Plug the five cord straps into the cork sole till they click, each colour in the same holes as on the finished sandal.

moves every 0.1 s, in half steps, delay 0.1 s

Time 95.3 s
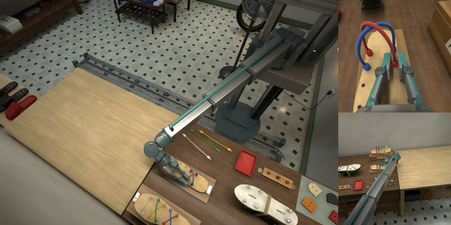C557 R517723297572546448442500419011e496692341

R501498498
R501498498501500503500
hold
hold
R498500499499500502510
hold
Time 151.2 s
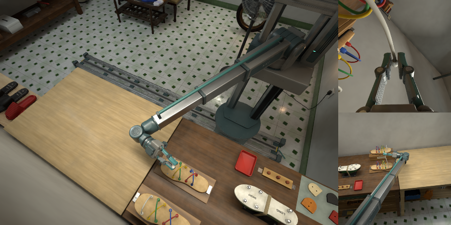C557 R501689306573493432542426553011e481689357

R478534500599498448500
R478536500604502446500
R477534500604508446500
R479532498604512447500
R479530498604516447500
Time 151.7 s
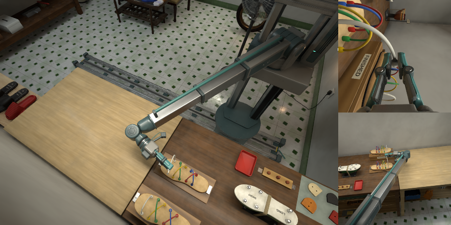C557 R496696306573515434506401484011e476684356

R484530498605518448500
R488534498605524450500
R493536497604528452500
R496542499603534454500
R500546500601536453500
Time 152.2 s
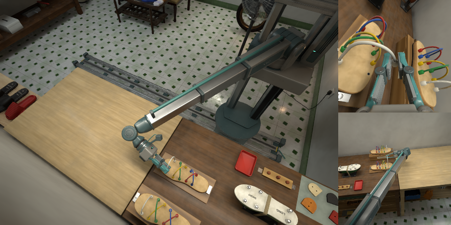C557 R494704305572537441466445424011e474680352

R503556503593536458500
R505564504582532465500
R503558503554522478500
R501546503
hold
